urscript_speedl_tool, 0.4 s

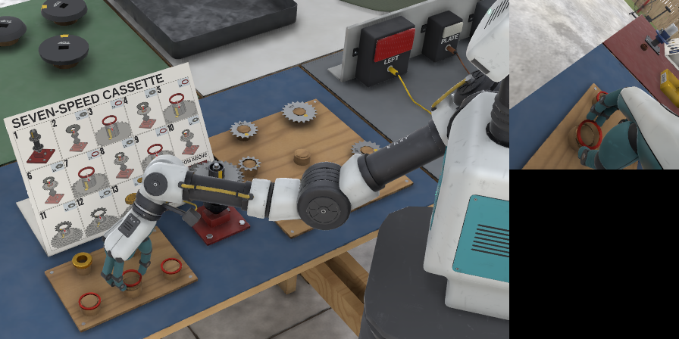R -205 1254 1139, -2 100 -1, -73 -2 -68, 37, tips 15 21 124, 24 74 126, 6 73 125, -10 41 60, -22 41 55. Base. Camera 1296, 2 65 76, 100 -3 0

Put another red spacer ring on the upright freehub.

speedl(in_tool([0.011, -0.029, -0.129, -0.01, 0.03, 0.02]), a=5)
rq_move(195)
set_thumb([0.000, 0.000, 0.000])
set_index([0.000, 0.000, 0.000])
set_middle([0.000, 0.000, 0.000])
set_ring([0.000, 0.000, 0.000])
set_little([0.000, 0.000, 0.000])
set_base([0.000, 0.000, 0.000])
